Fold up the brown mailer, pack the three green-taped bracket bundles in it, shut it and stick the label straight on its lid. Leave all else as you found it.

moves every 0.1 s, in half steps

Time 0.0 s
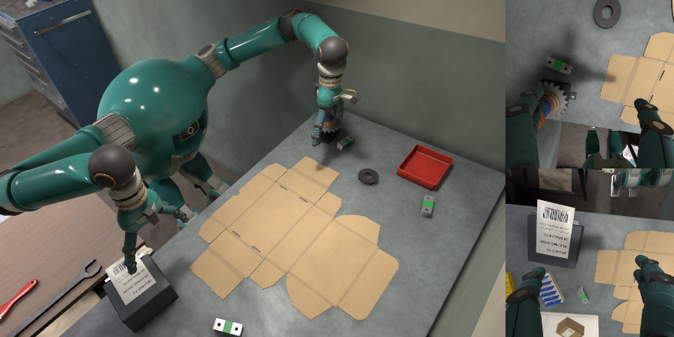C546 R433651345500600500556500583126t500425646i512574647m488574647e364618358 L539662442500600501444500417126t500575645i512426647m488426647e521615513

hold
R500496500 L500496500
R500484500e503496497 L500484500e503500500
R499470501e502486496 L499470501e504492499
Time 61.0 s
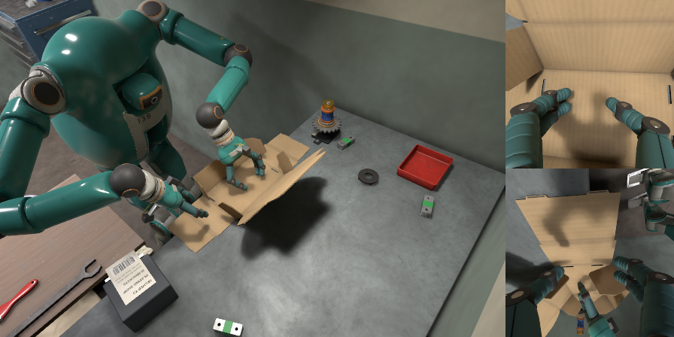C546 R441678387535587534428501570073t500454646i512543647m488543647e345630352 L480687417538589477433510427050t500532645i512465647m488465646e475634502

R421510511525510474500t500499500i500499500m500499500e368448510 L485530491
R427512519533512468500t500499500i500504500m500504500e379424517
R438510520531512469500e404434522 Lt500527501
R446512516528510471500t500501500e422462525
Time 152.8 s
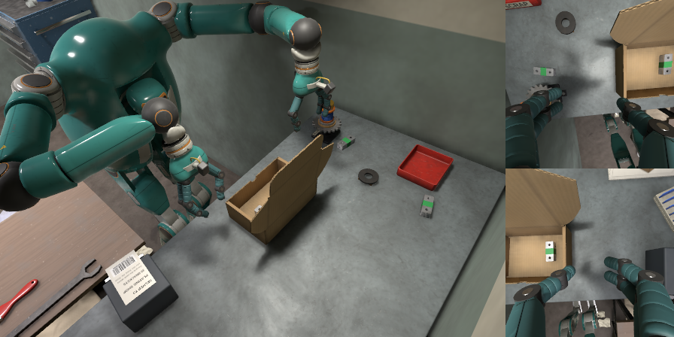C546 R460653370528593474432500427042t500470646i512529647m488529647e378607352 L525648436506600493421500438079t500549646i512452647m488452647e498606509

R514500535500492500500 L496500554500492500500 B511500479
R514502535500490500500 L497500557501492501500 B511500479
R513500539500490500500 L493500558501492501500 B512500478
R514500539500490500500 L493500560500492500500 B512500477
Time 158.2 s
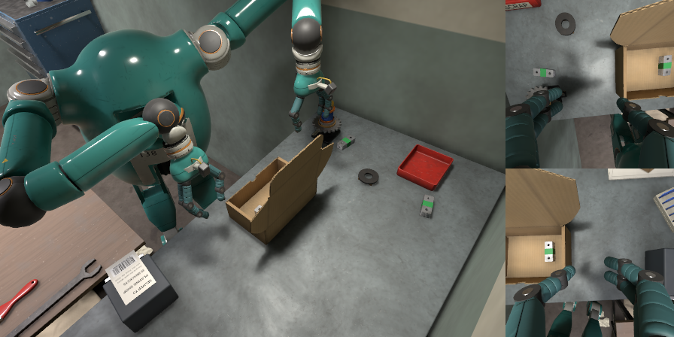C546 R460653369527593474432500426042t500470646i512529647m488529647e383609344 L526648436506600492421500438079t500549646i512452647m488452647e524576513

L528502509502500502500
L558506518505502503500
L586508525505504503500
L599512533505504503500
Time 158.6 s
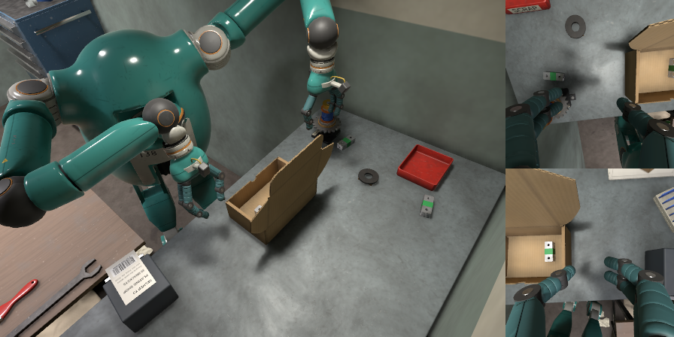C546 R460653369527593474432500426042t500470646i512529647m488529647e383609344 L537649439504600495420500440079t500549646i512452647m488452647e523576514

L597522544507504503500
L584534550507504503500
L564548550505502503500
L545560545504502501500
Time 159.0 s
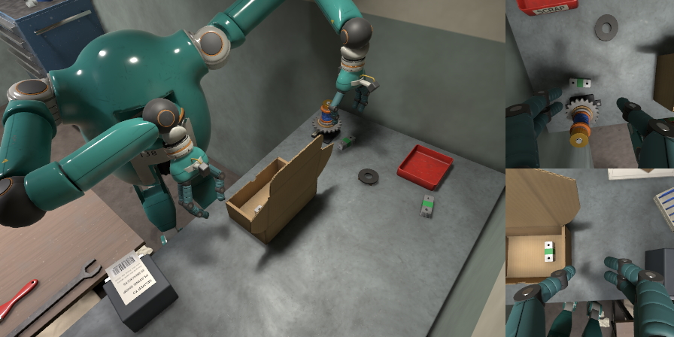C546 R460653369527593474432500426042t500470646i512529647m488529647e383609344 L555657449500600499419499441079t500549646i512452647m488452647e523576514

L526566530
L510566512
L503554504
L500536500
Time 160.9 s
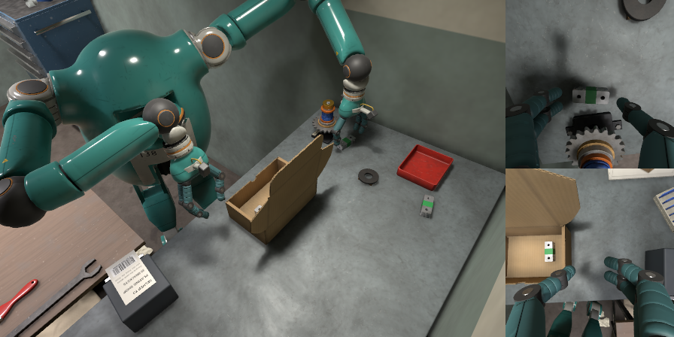C546 R460653369527593474432500426042t500470646i512529647m488529647e383609344 L558682453500600500419500442079t500549646i512452647m488452647e529584510

L500540500
L500526498
L500514500t500495500i500504500m500504500
L500506500m500505500
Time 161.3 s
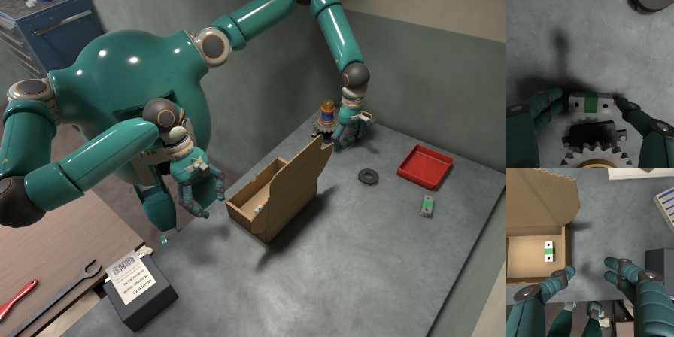C546 R460653369527593474432500426042t500470646i512529647m488529647e383609344 L558687453500600500419500442075t500546646i512454647m488454647e531587509

Li500505500m500505500
Lt500498500i500505500m500505500
Lt500496500i500505500m500505500
Lt500496500i500505500m500505500
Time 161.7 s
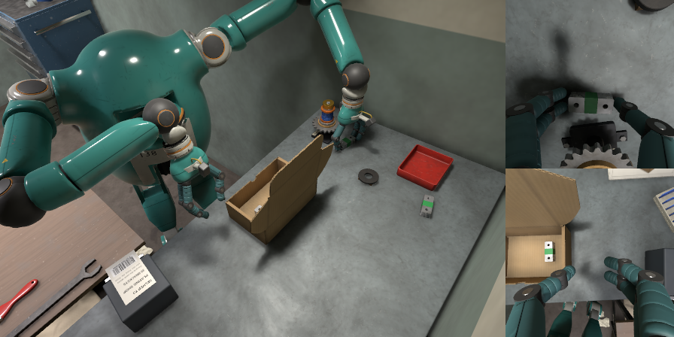C546 R460653369527593474432500426042t500470646i512529647m488529647e383609344 L558688453500600500419500442065t500542646i512459647m488460647e531587509

Lt500496500i500505500m500505500
Lt500495500i500505500m500505500
Lt500501500i500505500m500505500
Lt500501500i500505500m500501500
Lt500489498i500507499m500508499
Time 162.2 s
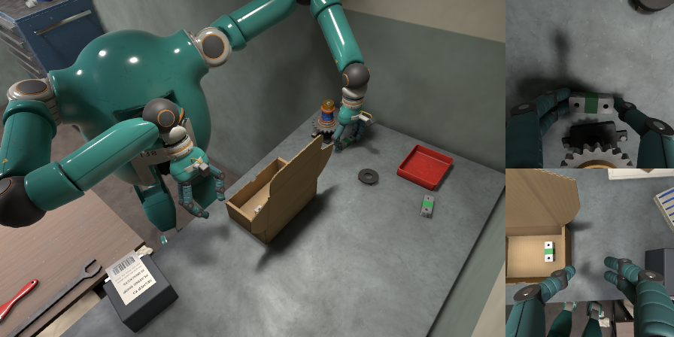C546 R460653369527593474432500426042t500470646i512529647m488529647e383609344 L558688453500600500419500442060t500541646i512465647m488464647e531587509

L500500500t500475495i500514497m500515497
L500498500t500467491i500521495m500522495
L500488500i500522495
L500474500t500469491i500524494m500525494
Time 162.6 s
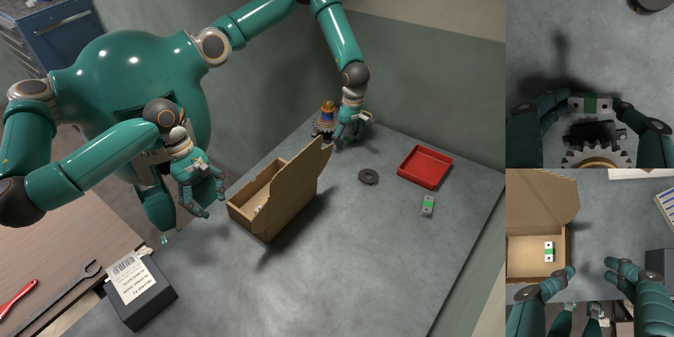C546 R460653369527593474432499426042t500470646i512529647m488529647e383609344 L558686453500600500419500442056t500537645i512465647m488465647e530587509

L500466500
L500464500
L500476500
L500490500
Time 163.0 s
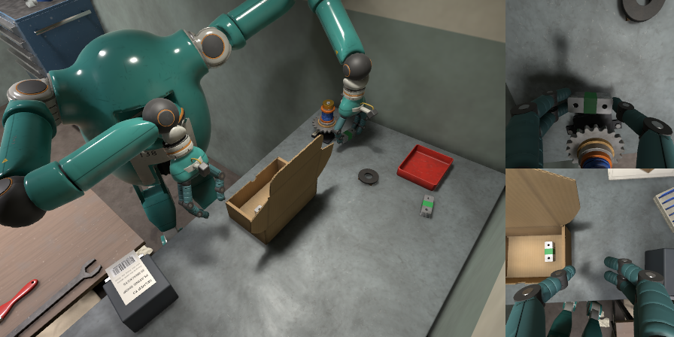C546 R460653369527593474432500426042t500470646i512529647m488529647e383608344 L558680453500600500419500442055t500537645i512465647m488465647e529583510

hold
hold
L500498500
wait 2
L497476496
L490454492
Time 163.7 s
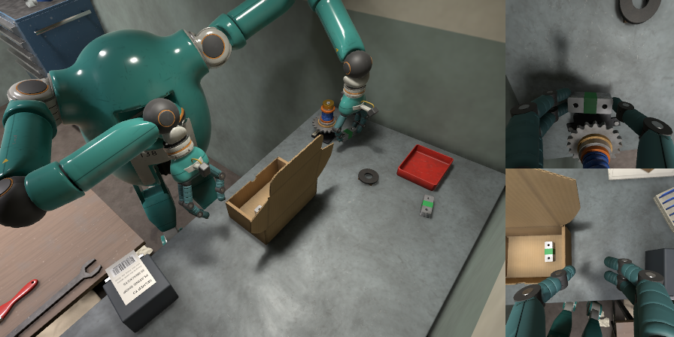C546 R460653369527593474432499426042t500470646i512529647m488529647e383609344 L558677453500600500419500442055t500537645i512465647m488465647e528583511

L479438485
L464434478500498500500
L439440466500494500500
L417456458500492502500
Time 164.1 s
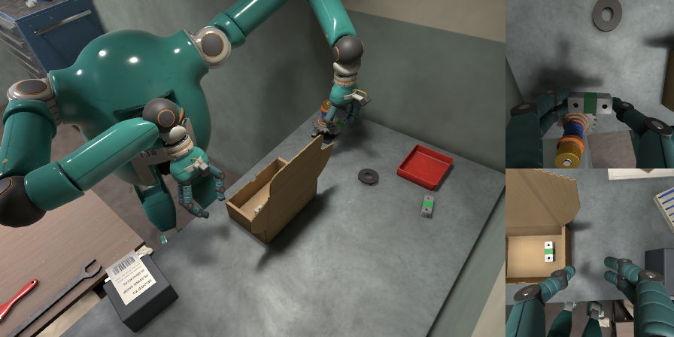C546 R460653369527593474432499426042t500470646i512529647m488529647e383609344 L550665448501600500420500440055t500537645i512465647m488465647e525578512

L404468450500492502500
L397478447500490502500
L398488443500490500500
L400496439500490502500
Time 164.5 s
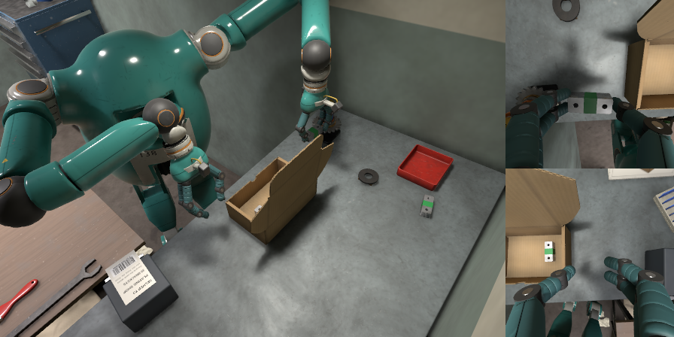C546 R460653369527593474432499426042t500470646i512529647m488529647e383609344 L525660435501600500424501434055t500537645i512465647m488465647e529582509

L401502436500490502500e549568432
L401504434500492502500
R500500500 L407504431500492500500
L413508432500492500500
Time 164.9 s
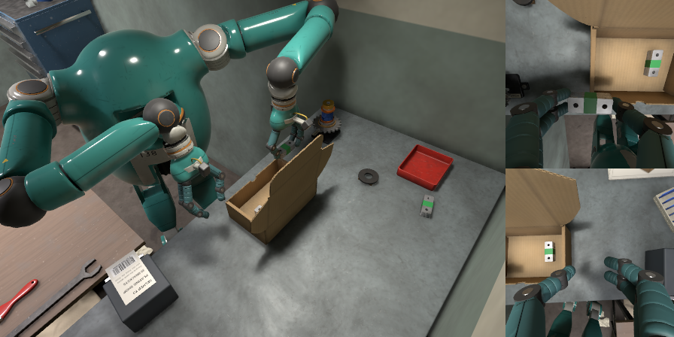C546 R460653369527593474432499426042t500470646i512529647m488529647e383609344 L507661423500600500428500430055t500537645i512465647m488465647e539598490

L421508431500494502500
L429508431500494502500
L443508441
L457506455498498500500
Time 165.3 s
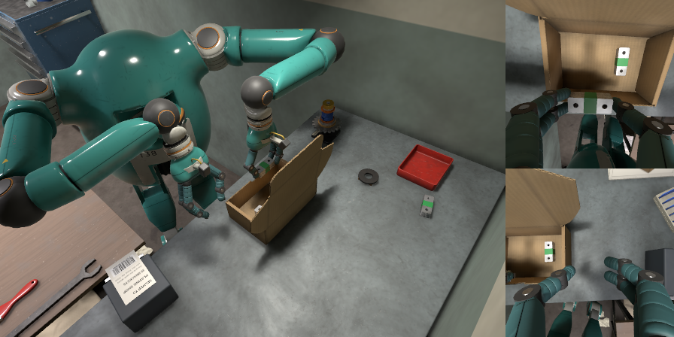C546 R460654369527593474432499426042t500470646i512529647m488529647e383609344 L491663407500600500431500428055t500537645i512465647m488465647e540611465

L475504474498498500500
L490500490
hold
hold
hold
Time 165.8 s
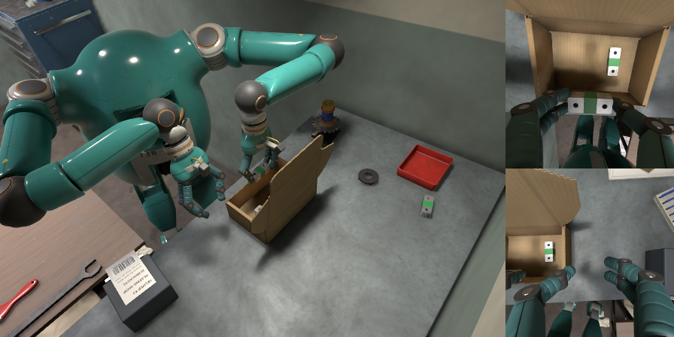C546 R460653369527593474432499426042t500470646i512529647m488529647e383609344 L489664405500600500432500427055t500537645i512465647m488465647e539612459

L502520500
L504542497
L505562495
L505570493
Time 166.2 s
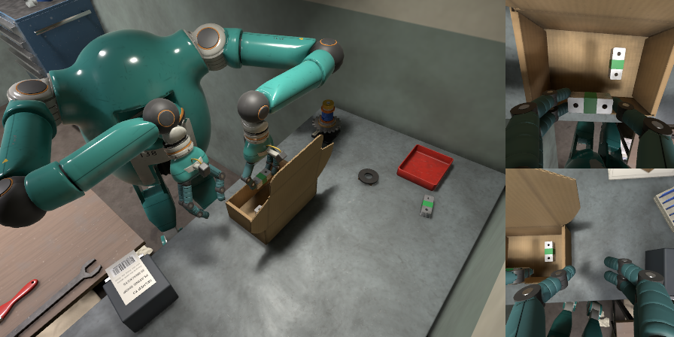C546 R460654369527593474432500426042t500470646i512529647m488529647e383609344 L489672404500600500432500427055t500537645i512465647m488465647e538617460

L504568497e496528503
L502556500
L500540500
L500528500
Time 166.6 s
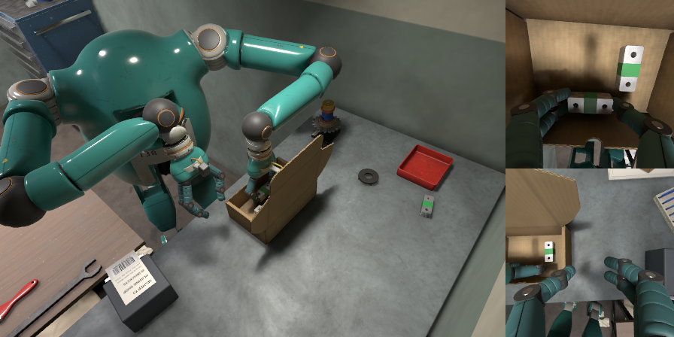C546 R460653369527593474432500426042t500470646i512529647m488529647e383609344 L490684404500600500432500427055t500537645i512465647m488465647e538623461

L500514500
L500506500t500476494i500519496m500519496
Lt500492499i500506499m500507499
Lt500501500i500499500m500499500
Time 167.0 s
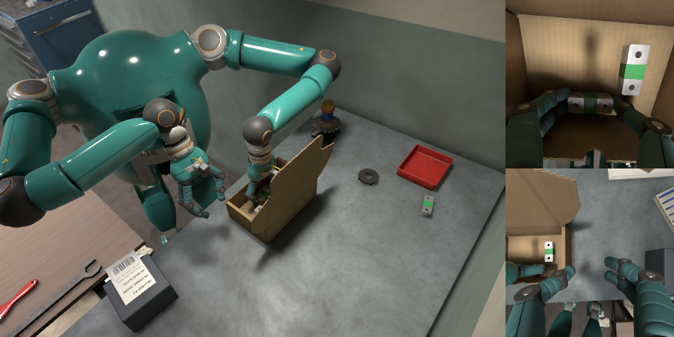C546 R460653369527593474432500426042t500470646i512529647m488529647e383609344 L490687403500600500432500427057t500539645i512464647m488464647e538624461

Lt500502500i500498500m500498500
Lt500503500i500497500m500497500
Lt500503500i500496500m500496500
Lt500504500i500495500m500495500
Lt500502500
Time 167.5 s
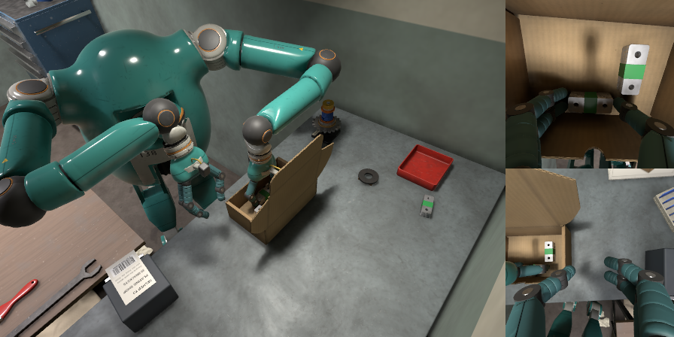C546 R460654369527593474432500426042t500470646i512529647m488529647e383609344 L490687403500600500432499427067t500543646i512459647m488459647e538624461

hold
hold
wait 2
L500486500
L500468500
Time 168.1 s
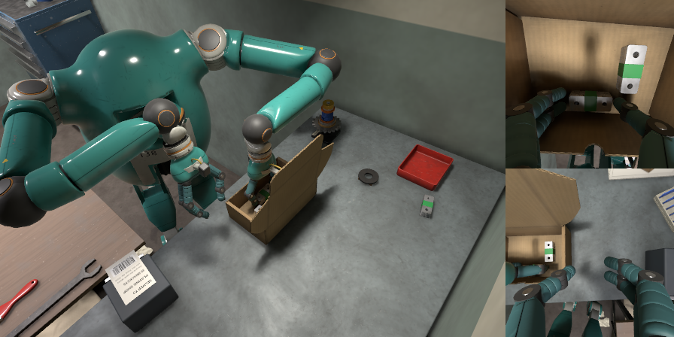C546 R460654369527593474432500426042t500470646i512529647m488529647e383609344 L490684403500600500432500427069t500544646i512458647m488458647e538623461

L498444502
L499426504t500496500i500504500m500504500
L506416509500502498500t500488500i500512500m500512500
L518418519500508498500t500488500i500512500m500512500
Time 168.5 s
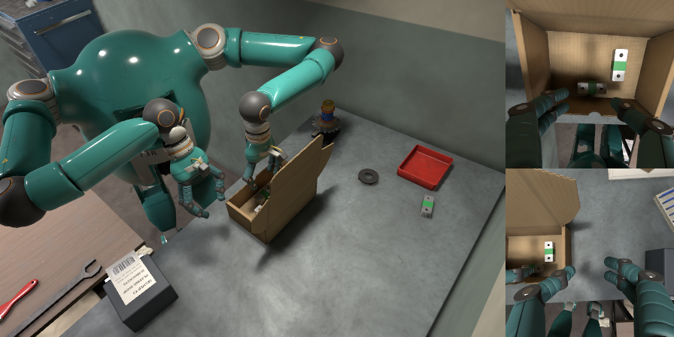C546 R460653369527593474432500426042t500470646i512529647m488529647e383609344 L491668405501600499431500428055t500536646i512465647m488464647e539615461

L541430539499516496500t500497500i500503500m500503500
L565444558497522494500t500487497i500510498m500510498
L581458567493526493500t500497499i500503499m500503499
L587470568491526494500t500488497i500510498m500509498
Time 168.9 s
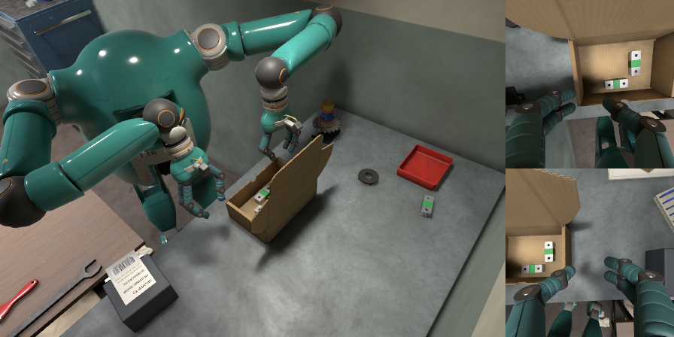C546 R460654369527593474432500426042t500470646i512529647m488529647e383609344 L506657417505600495420501441038t500527644i512472646m488472646e540602481

L592490563485524497500t500503501i500499501m500499501
L598510560480524500500
L602522559476524500500
L603526557474524501500e423410579
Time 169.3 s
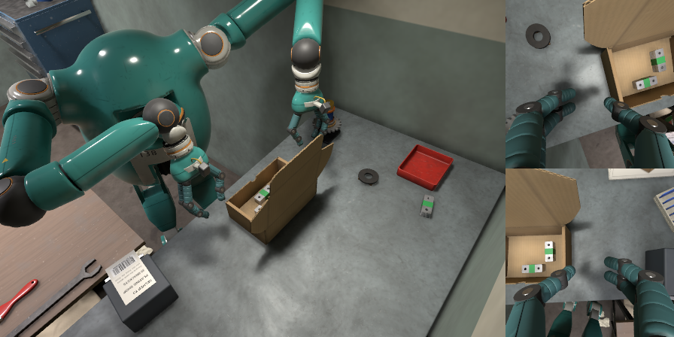C546 R460653370527593474432500426042t500470646i512529647m488529647e383609344 L526660430502598479410493456041t500530645i512472647m488471647e527580510

L605526553474524501500e444450551
L607526542475524498500
L602524514483526493500
L594518481490528488500
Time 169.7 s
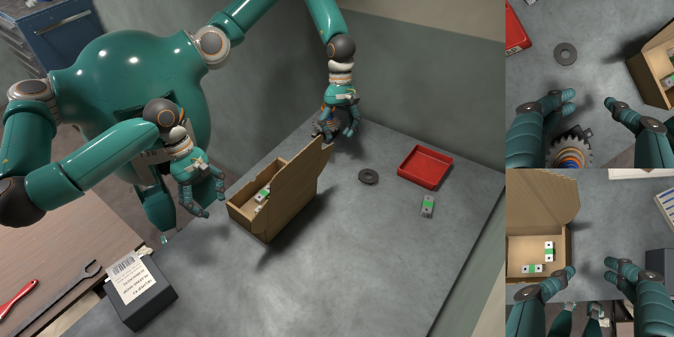C546 R460653370527593474432500426042t500470646i512529647m488529647e383609344 L548665436499593464404489475041t500530645i512471647m488471647e521575517

L586516448497530484500
L582512425502528479500
L580510415504528477500
L582508414504528477500
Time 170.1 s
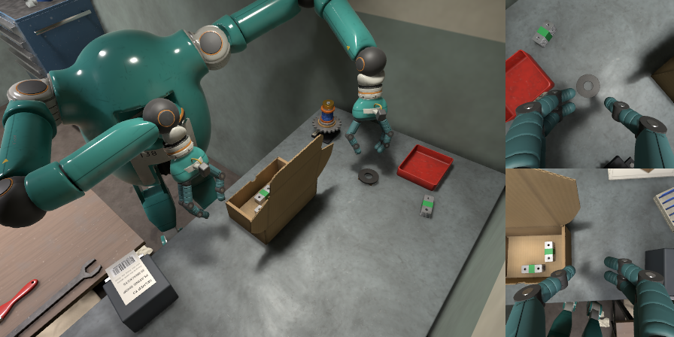C546 R460653369527593474432499426042t500470646i512529647m488529647e383609344 L565667422503594465400501494041t500530645i512471647m488471647e532588506

L583508416504528477500
L580510415504528477500
L581510417504528477500e526556404
L577508419504526479500e515546400
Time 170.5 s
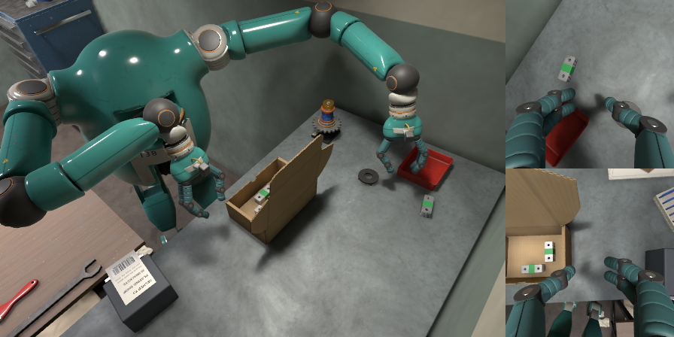C546 R460654369527593474432499426042t500470646i512529647m488529647e383609344 L585670402511593466403518518041t500530645i512471647m488471647e540603487

L563506432503522481500
L548504449501516486500
L528504473502510489500
L510500488
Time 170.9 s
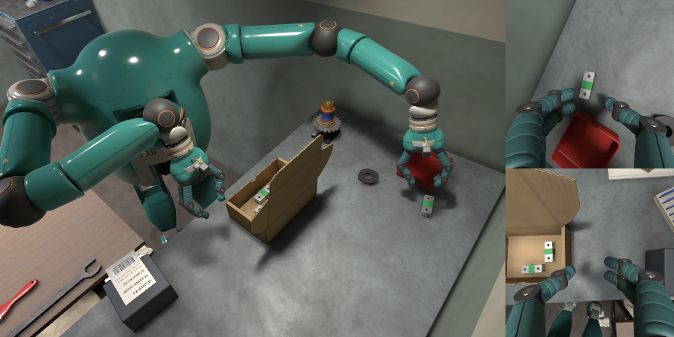C546 R460654369527593474432499426042t500470646i512529647m488529647e383609344 L594671393515593467408526529041t500530645i512471647m488471647e540609472

hold
L500500500
hold
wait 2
L505514493
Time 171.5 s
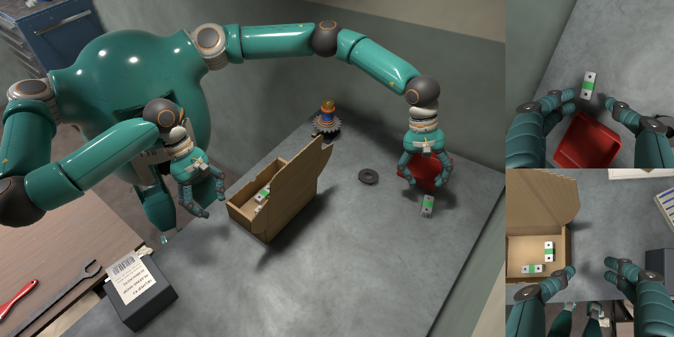C546 R460653369527593474432500426042t500470646i512529647m488529647e383608344 L594671393516593466408526528041t500530645i512471647m488471647e540609471

L509530484
L512546478500502500500
L514550475
L510548478
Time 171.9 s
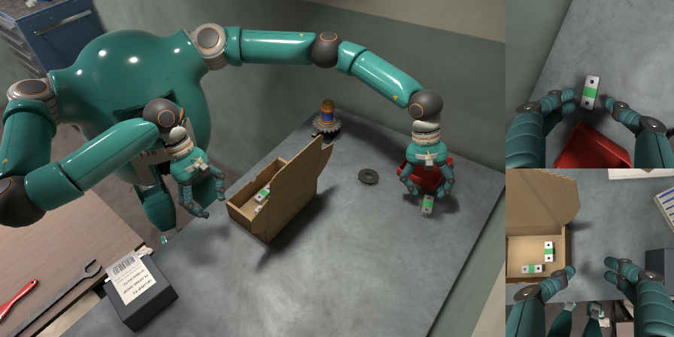C546 R460654369527593474432500426042t500470646i512529647m488529647e383609344 L597680388515593466408526529041t500530645i512471647m488471647e539615464

L507540483
L506530489
L503520493
L501510496
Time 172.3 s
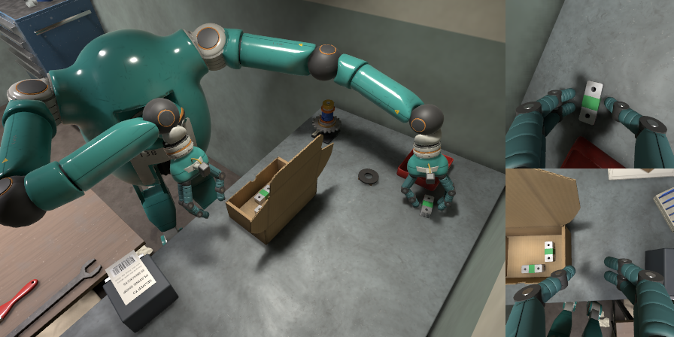C546 R460653369527593474432499426042t500470646i512529647m488529647e383608344 L598686386516593466408526529041t500530645i512471647m488471647e538619458

L502506498t500497501i500504500m500504500
Lt500496501i500505500m500505500
Li500505500m500505500
L502506500t500495500i500505500m500505500
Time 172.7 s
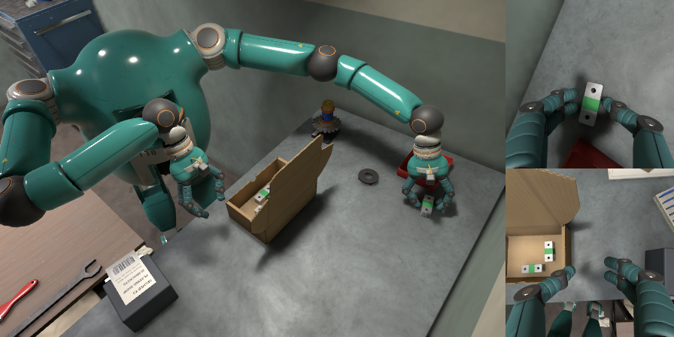C546 R460654369527593474432500426042t500470646i512529647m488529647e383609344 L598687385515593466408526529033t500526645i512476647m488475647e537619457

Lt500495500i500505500m500505500
Lt500495500i500505500m500505500
Lt500501500i500505500m500505500
Li500505500m500505500
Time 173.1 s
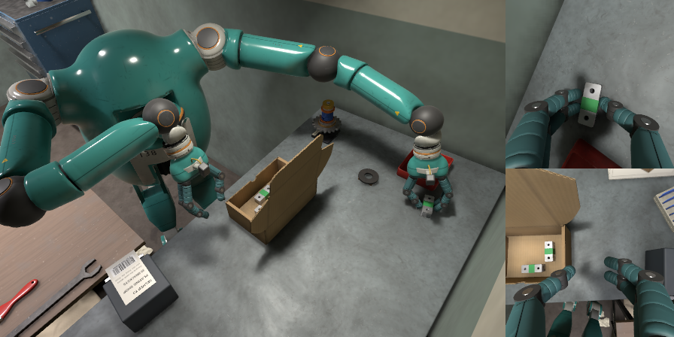C546 R460654369527593474432500426042t500470646i512529647m488529647e383609344 L598687385515593466408526529024t500522645i512481647m488480647e537620457

Li500505500m500500499
Li500505500m500499500
Lt500497500i500503499m500504499
Lt500485495i500511495m500513496
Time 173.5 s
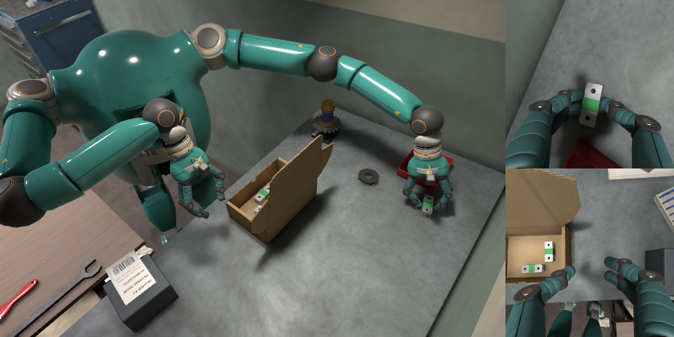C546 R460653369527593474432500426042t500470646i512529647m488529647e383609344 L598687385516593466408526529023t500523645i512485647m488481647e537620457

Lt500476489i500518491m500520492
Lt500473487i500521490m500522491
L500500502t500474488
L497486505
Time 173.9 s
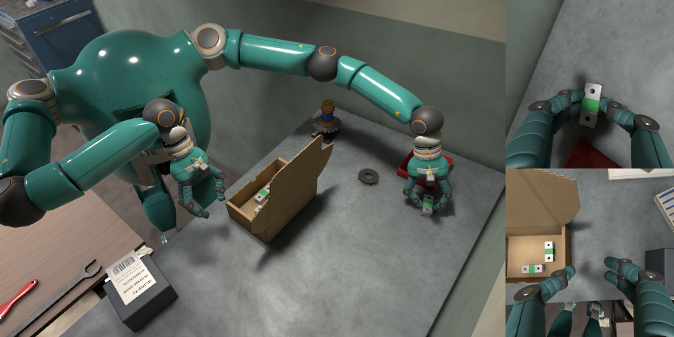C546 R460654369527593474432500426042t500470646i512529647m488529647e383609344 L598687385516593466408526529018t500520644i512486646m488484646e537620457

L494470509t500477490i500519492m500519492
L489452518500498500500t500481493i500516494m500516494
L481444528502494500500t500478491i500518493m500518493
L463448543504488499500t500475489i500520492m500520492
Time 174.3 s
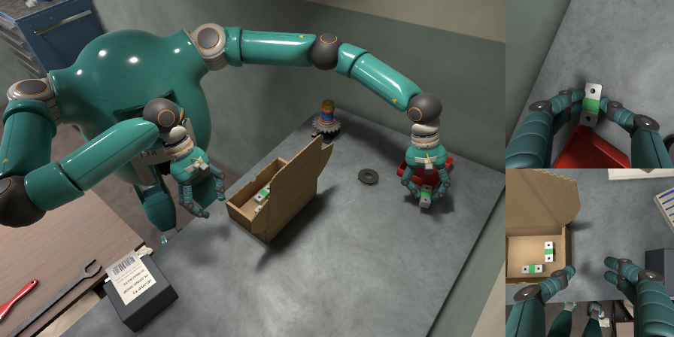C546 R460653369527593474432500426042t500470646i512529647m488529647e383608344 L596680388516593467408526528019t500521644i512486646m488484646e540613466

L445458556504480499500t500474488i500520491m500521491
L431462567506474497500
L421462573508472497500t500475488m500522490
L418462575508470499500
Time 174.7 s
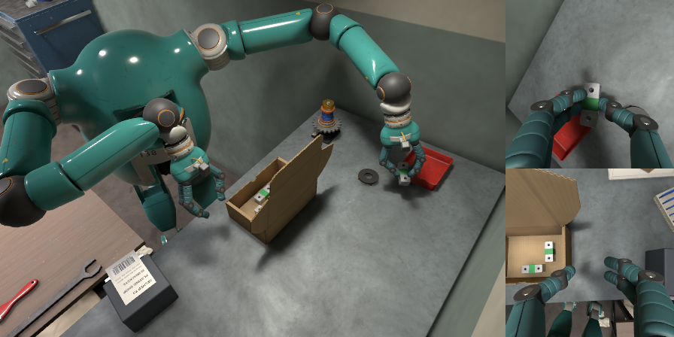C546 R460653369527593474432500426042t500470646i512529647m488529647e383608344 L582670403524594475405528512016t500519644i512488646m488484646e540601486

L416462578508468499500
L418462577510468498500
L418462577510470498500
L418462575508470499500
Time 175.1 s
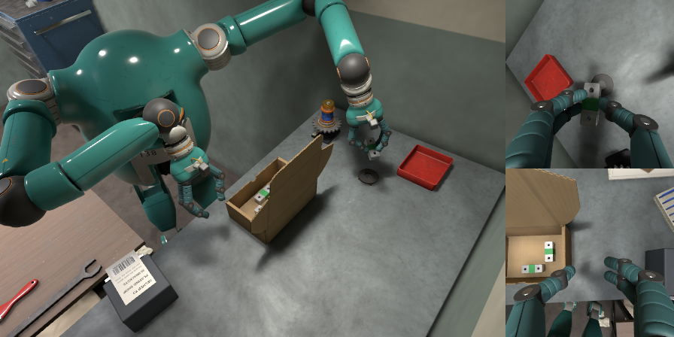C546 R460653369527593474432500426042t500470646i512529647m488529647e383608344 L564661421531594487405530491016t500519644i512488646m488484646e535590500

L418460575508468499500
L418464567508468499500
L416470551508470501500
L410482518505472505500
